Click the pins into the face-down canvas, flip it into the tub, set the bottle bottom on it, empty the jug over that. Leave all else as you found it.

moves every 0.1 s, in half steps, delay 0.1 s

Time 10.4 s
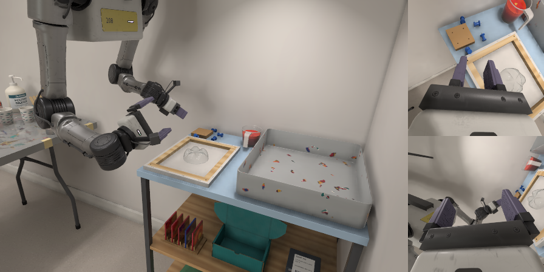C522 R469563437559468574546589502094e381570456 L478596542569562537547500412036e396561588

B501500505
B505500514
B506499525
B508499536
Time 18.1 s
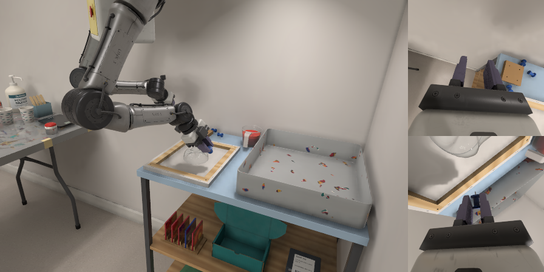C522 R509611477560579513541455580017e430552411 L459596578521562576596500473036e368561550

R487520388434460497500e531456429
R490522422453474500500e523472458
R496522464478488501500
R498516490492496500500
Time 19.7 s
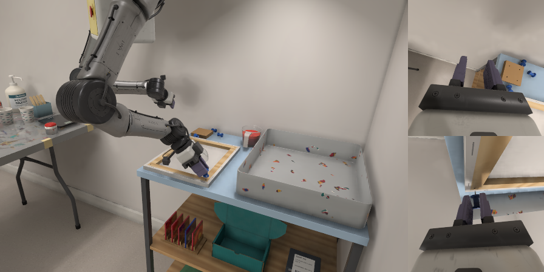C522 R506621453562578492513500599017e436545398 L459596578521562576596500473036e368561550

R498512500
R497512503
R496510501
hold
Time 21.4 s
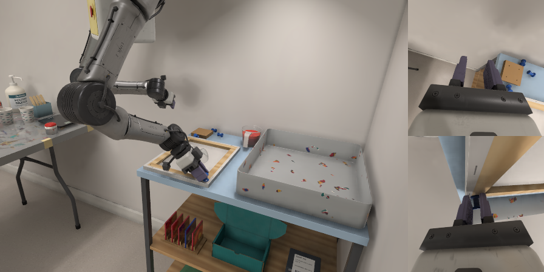C522 R506625453564577492513500599017e434547402 L460596578521562576596500473036e368561550

R496506501
R498502500499500506519
hold
hold
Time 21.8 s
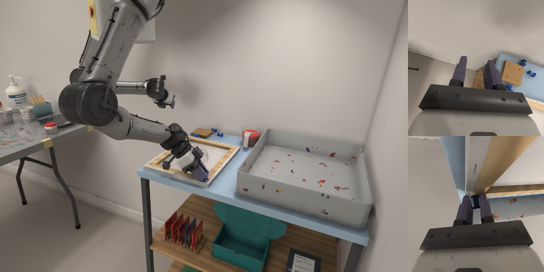C522 R506625453562578492513500599019e436547400 L459596578521562576596500473036e368561550

hold
hold
hold
R502498500
R502494500
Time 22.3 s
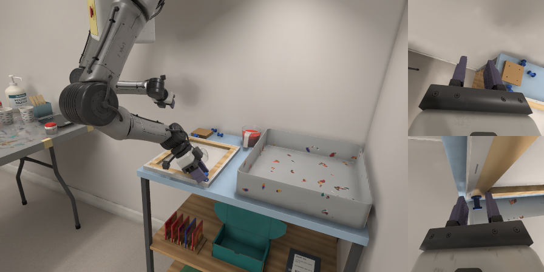C522 R505625453561579492513500599036e436546400 L459596578521562576596500473036e368561550

R500488500
R498480500
R500472500
R500468502498496500500
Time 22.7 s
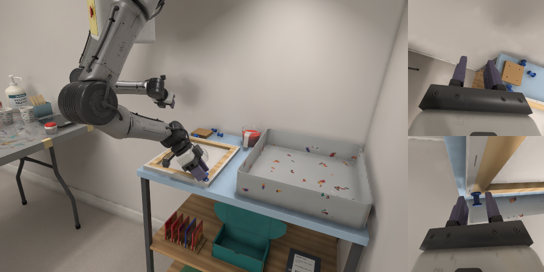C522 R505622453561579492513500599036e436545398 L459596578521562576596500473036e368561550

R500468508494490501500
R497474533481470508500
R496478556469450515500e568512491
R498482570461434517500e584520499
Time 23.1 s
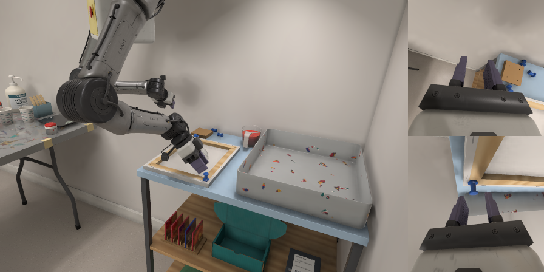C522 R505616456560580493503507600036e439544396 L459596578521562576596500473036e368561550

R497486575459428518500e585524511
R493490579461424517500e583528522
R494490583463422517500e583530530
R496490583464420514500e580528537
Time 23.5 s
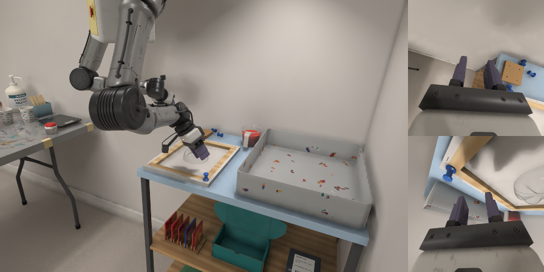C522 R504613471552585498453531583036e456549398 L459596578521561576596500473036e368561550

R497490585466418512500e578528546
R495494585470416511500
R495494585472414511497
R494494583473414506500
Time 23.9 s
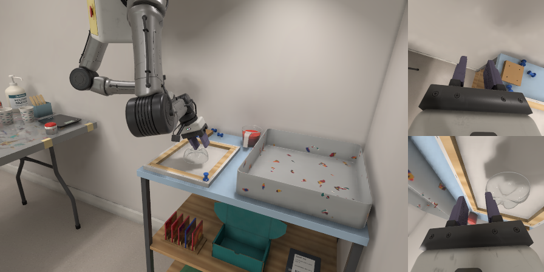C522 R503611491542591505411540524036e477556410 L459596578521561576596500473036e368561550

R494496583474414504500
R492496582474414504500
R494496581476414501500
R493498579480412501500
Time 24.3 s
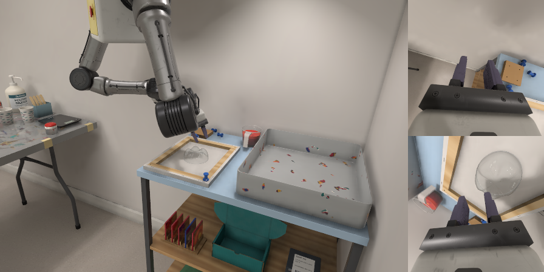C522 R502610507535593511413537467033e488559420 L459596578521561576596500473036e368561550

R493500577482412500500
R494500573481412496500
R492502574482412494500
R492504572484412493500
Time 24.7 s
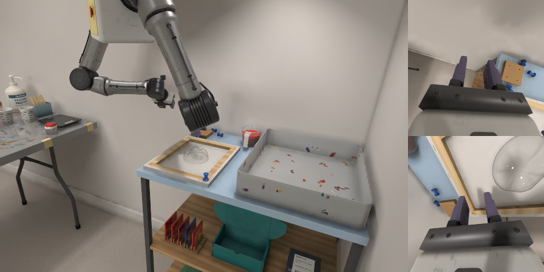C522 R500610523527595517453528417033e501558435 L459596578521561576596500473036e368561550

R491506570484412493500
R492506565484412491500
R492508563486412491500
R491510561488412491500
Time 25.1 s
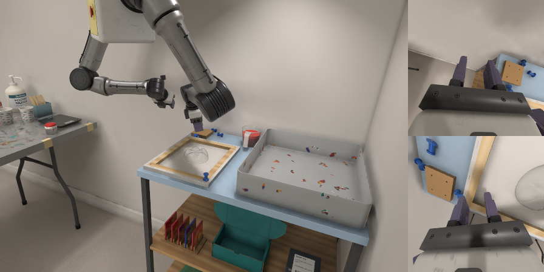C522 R499611538521596520515517403033e513555451 L459596578521561576596500473036e368561550

R491512559487410489500
R491514558489412488500
R491518551489420488500
R493520534494444491500
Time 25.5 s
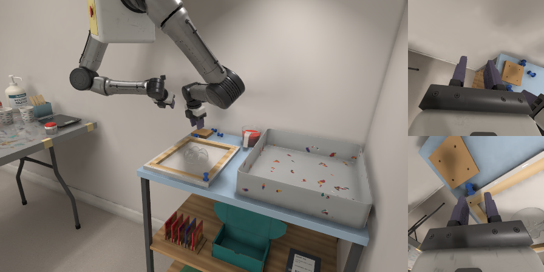C522 R497614551515596523572505431033e521548468 L459596578521561576596500473036e368561550

R496518517497470497500
R497512505498488500500
R498506502500496500500
hold
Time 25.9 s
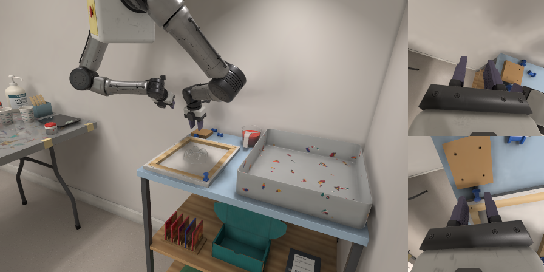C522 R496617556512597523589500453033e523546475 L459596578521562576596500473036e368561550

hold
hold
hold
R500512500
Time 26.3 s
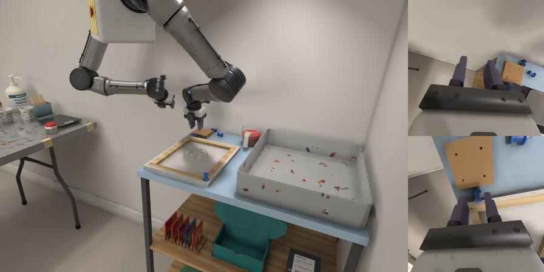C522 R496618556512597523589500454033e523546475 L459596578521562576596500473036e368561550

R500524498502498500500
R500534498
R500536498502498498481
R500528500
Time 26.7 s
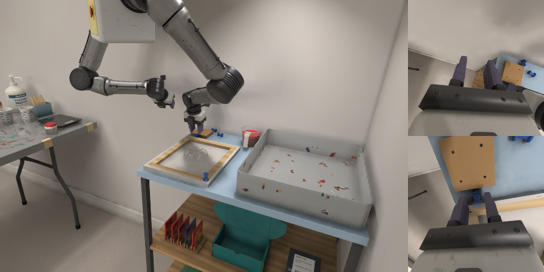C522 R496623556512596524589500454033e521547475 L459596578521562576596500473036e368561550

R498518500
R500510500
hold
hold
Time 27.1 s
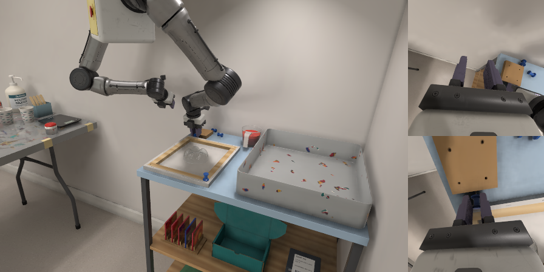C522 R496626556513596524589500455018e519549476 L459596578521562576596500473036e368561550

R500502500500500500491
R500502500500500502491
R500502500500500502491
R500502500500500500500
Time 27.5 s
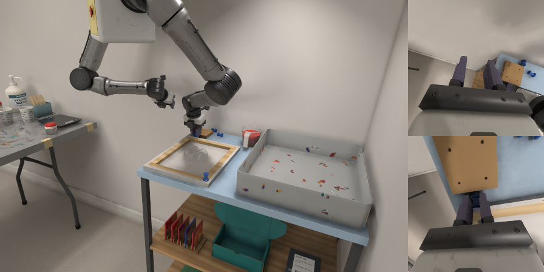C522 R496626556512596524589500455017e519549476 L459596578521562576596500473036e368561550

hold
hold
R500486500
R499468494500504502500
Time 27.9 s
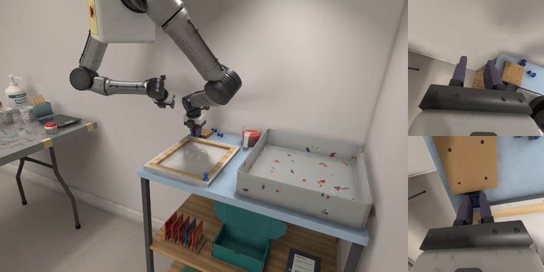C522 R496626556512596524589500455017e519549476 L459596578521562576596500473036e368561550

R487450472505522511500
R471446443507540523500
R456454414510558533500
R448464399511568539500
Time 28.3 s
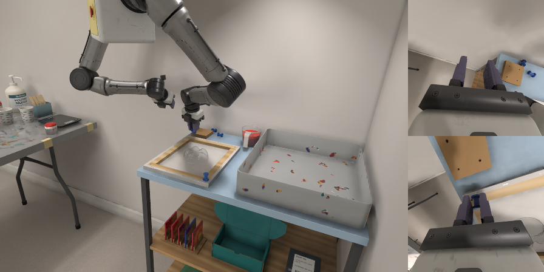C522 R492616548507596526578511438017e521548467 L459596578521562576596500473036e368561551

R442476390510572543500
R442484388506572544500
R442490388502572545500
R442492388500570545500
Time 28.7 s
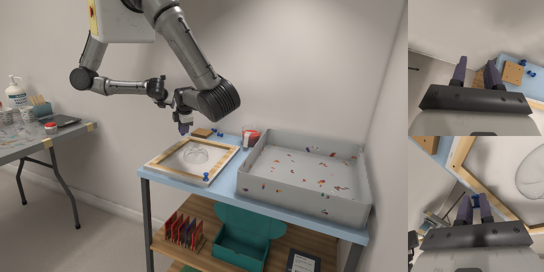C522 R480611525492594532530533411017e514552439 L459596578521562576596500473036e368561551

R442496388498570546500
R442500388495568548500
R442504388491568549500
R442508390489566550500
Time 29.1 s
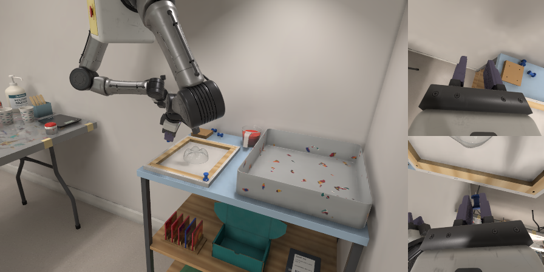C522 R467610501478590537471531409017e501547411 L459596578521562576596500473036e368561550

R443514392487564550500
R448518397486560548500
R466520430489540533500
R482522465493520516500
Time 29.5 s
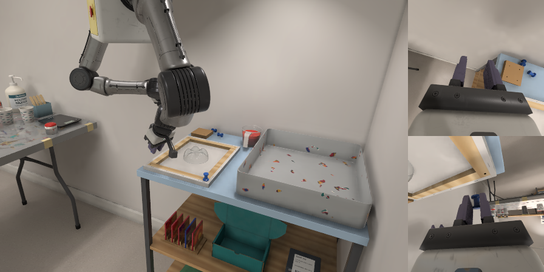C522 R456613479465584542428505431017e492536392 L459596578521562576596500473036e368561550

R494516491
R497508497498502502500
hold
hold
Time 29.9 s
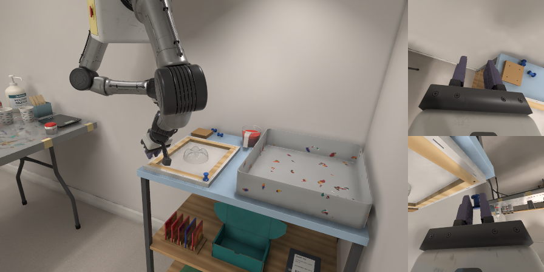C522 R454616476464583542424500435017e490534390 L459596578521562576596500473036e368561550

hold
hold
R500504500
R500510500
R500516500
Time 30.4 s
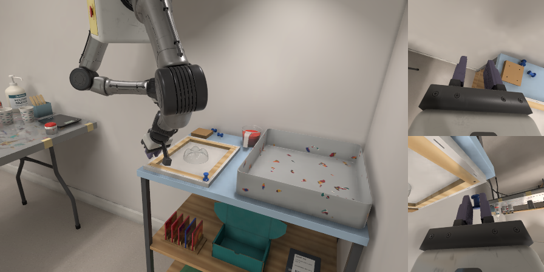C522 R455616477464583542424500435017e490534390 L459596578521562576596500473036e368561550

R502518500
R502516500
R500514500
R498512500
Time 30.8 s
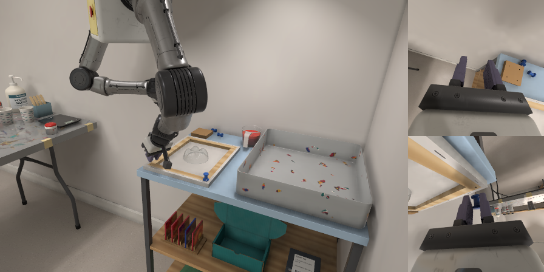C522 R455620476464583542424500435017e490536392 L459596578521562576596500473036e368561550

R500512500
R502514500
R502512498
R502508498
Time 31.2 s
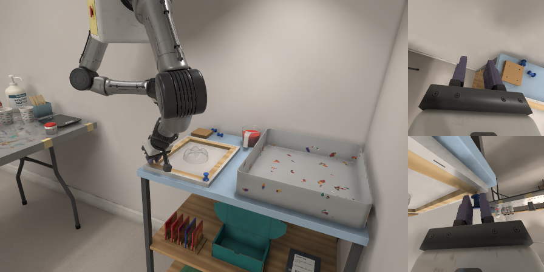C522 R455623476463583542424500435017e490537393 L459596578521562576596500473036e368561550

hold
hold
R502512498
R502518498
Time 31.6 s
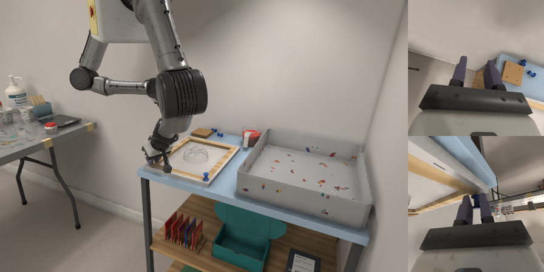C522 R455623476463582543424500435017e490537393 L459596578521562576596500473036e368561550

R501520496
R503522495
R503526495
R503526495
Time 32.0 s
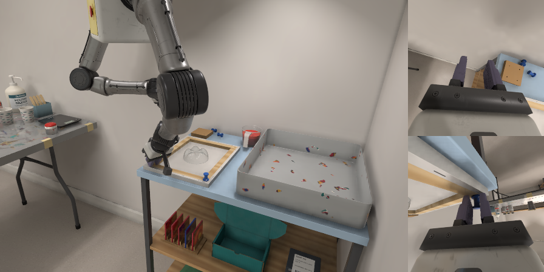C522 R455625476462582544424500435017e491537393 L459596578521562576596500473036e368561550

hold
hold
hold
R503516497
R504510499
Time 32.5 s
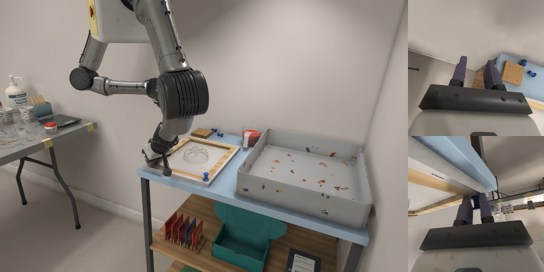C522 R454625476462581544424500435017e491538394 L459596578521562576596500473036e368561551

R502504502
R502502502497500497519
R502500502
hold
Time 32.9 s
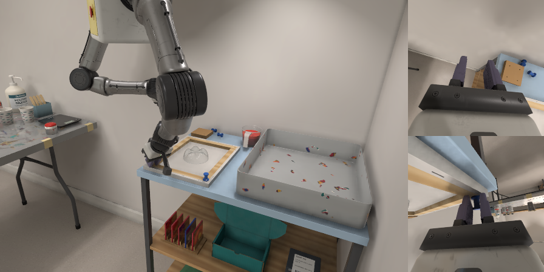C522 R454625476463582543424500435017e490538394 L459596578521562576596500473036e368561550

hold
hold
hold
hold
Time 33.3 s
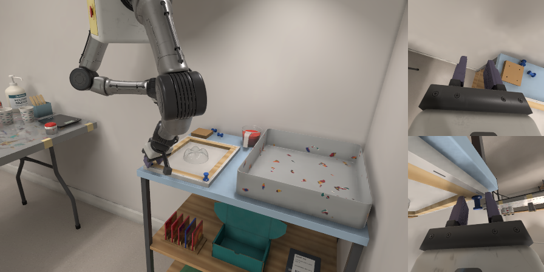C522 R455625477463583542424500435036e490538394 L459596578521562576596500473036e368561550

R500496500
R500488500
R500478500
R500470500
R503468503498502500500
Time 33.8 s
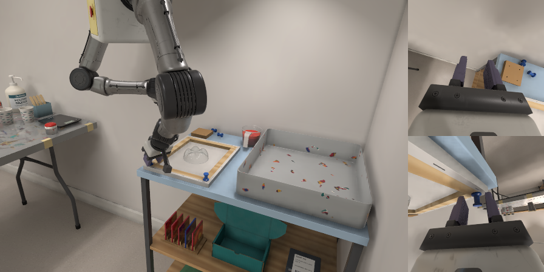C522 R455623477464583542424500435036e490537393 L459596578521562576596500473036e368561550

R507472513496506501500
R529484545488520503500
R551496579481536506500
R564504600477546507500
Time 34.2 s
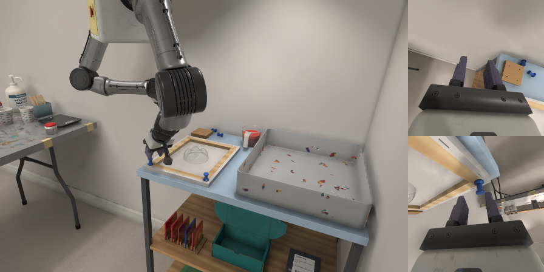C522 R457617480466584541420497440036e490537393 L459596578521562576596500473036e368561550

R567508604477546505500
R567508604478544503500
R567508606480544501500
R567506606484544500500
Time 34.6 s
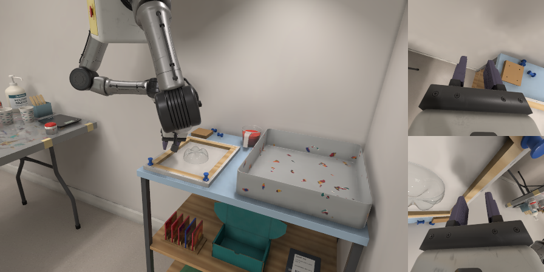C522 R473618505476590536404485475036e487555412 L459596578521561576596500473036e368561550

R565506604485542497500e482556601
R565504604487542497500
R565504606489542496500
R567502606490542494500
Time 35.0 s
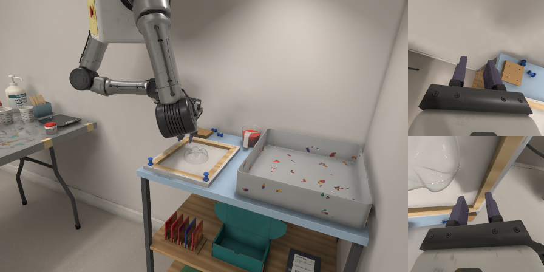C522 R485620524486594532401484504036e484563429 L459596578521561576596500473036e368561550

R567500604490544492500
R565498604492544492500
R565498606496544491500
R563496607497544488500
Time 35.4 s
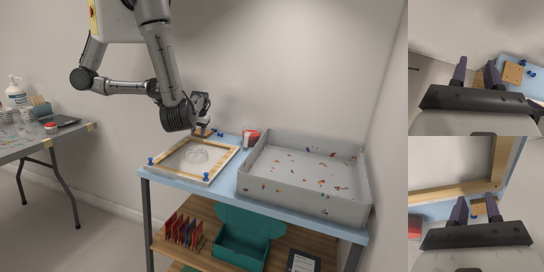C522 R499620547500596528407490536036e483568454 L459596578521561576596500473036e368561550

R563494607499546488500
R561492607503548485500
R558494600505546485500
R538502567504530489500
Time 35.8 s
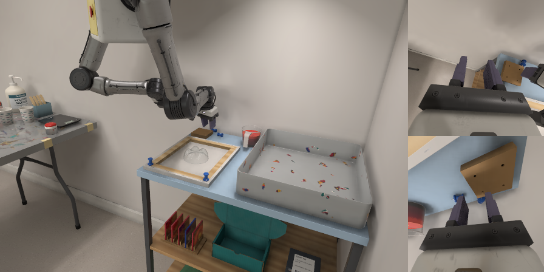C522 R513619569517596524424497565036e483566480 L459596578521561576596500473036e368561550

R520512532503514493500
R508514506502506498500
R502508502
hold
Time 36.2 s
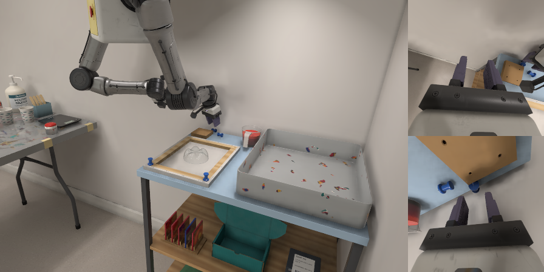C522 R518620579525594522435500576036e483562492 L459596578521562576596500473036e368561550

hold
hold
R502512502500494498500
R503522503502490498500
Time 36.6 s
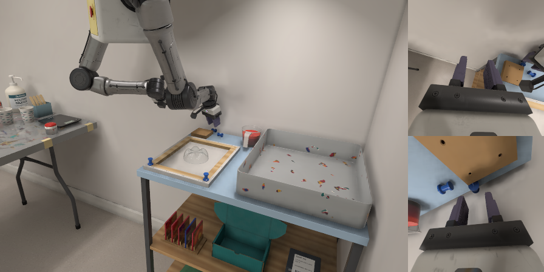C522 R518620579526594523434500575036e483562492 L459596578521562576596500473036e368561550

R503532503502490498500
R502536502502492498479
R500528500
R498518500
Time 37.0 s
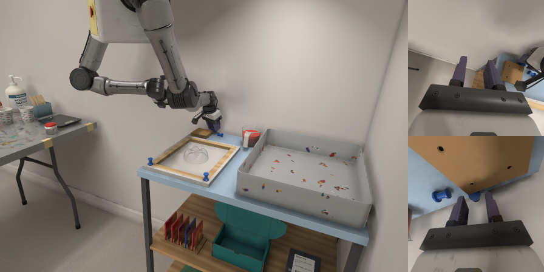C522 R519627580526593525429500571036e484562493 L459596578521561576596500473036e368561550

R498508500
hold
R500500500
R500500500500500502490
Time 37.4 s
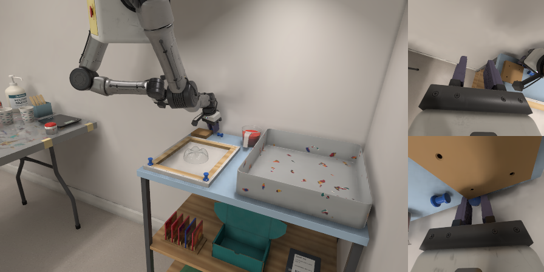C522 R519629580526593525429500571021e483562493 L459596578521562576596500473036e368561550

R500500500500500500490
R500500500500500500490
hold
hold
R500486500
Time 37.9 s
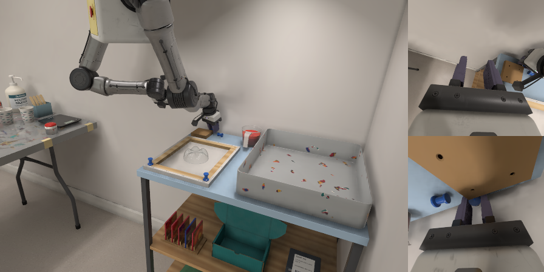C522 R519629580525593525429500571020e483562493 L459596578521562576596500473036e368561550

R499472496500504500500
R496462481496526501500e490508484
R491462461493548504500
R488468445490566502500
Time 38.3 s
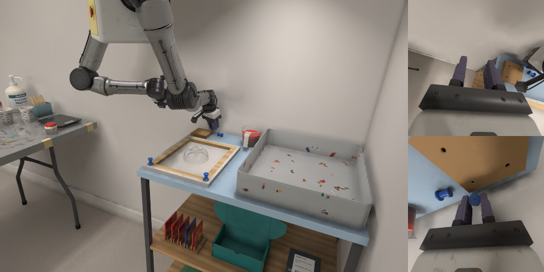C522 R518623577528594521439501579020e481563490 L459596578521562576596500473036e368561550

R483478434490576500500e463514482
R482488430490578494500e471512480
R483494426491578490500e463512482
R481500426493578487500e452510486
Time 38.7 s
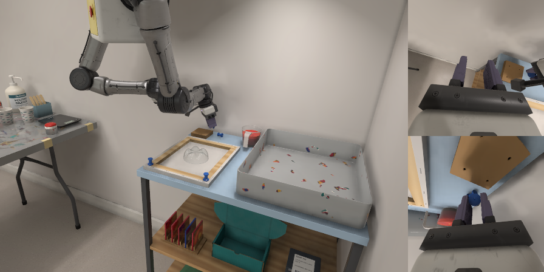C522 R515618563534594498488506599020e473566486 L459596578521562576596500473036e368561550

R480504429494578483500e454508488
R480508431495576477500e472508486
R482514432496574474500e476506487
R484524440496566474500e476502493
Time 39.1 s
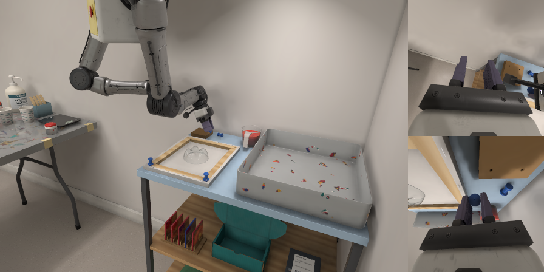C522 R511619550538589477537508592020e467568484 L459596578521562576596500473036e368561550

R485528454497554476500e485500499
R492524475498532484500
R498514492
R500506500
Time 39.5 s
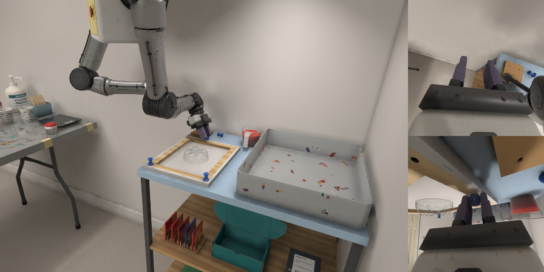C522 R508624540540582460571500571020e464568483 L459596578521562576596500473036e368561550

R500502500
hold
hold
R500500500500500500512
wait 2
